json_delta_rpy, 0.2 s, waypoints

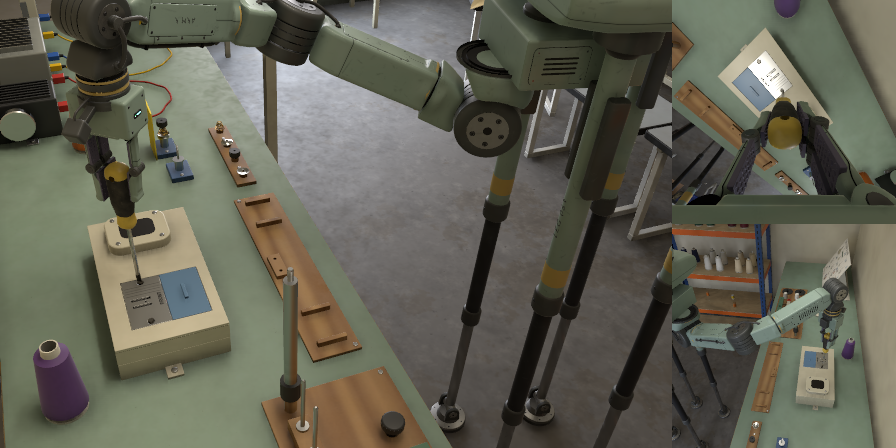R 811 158 1042, 0 0 -100, 90 -44 0, 31. Base. Camera 668 1017 1626, -15 -78 -61, -99 16 4

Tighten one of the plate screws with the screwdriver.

{"arm": {"position": {"x": -0.9, "y": -1.3, "z": 0.0}, "rotation": {"roll": 0.0, "pitch": 0.0, "yaw": -16.5}, "grip": 0.18}, "base": {"forward": 0.1, "left": 0.0, "turn_left": 0.0}}
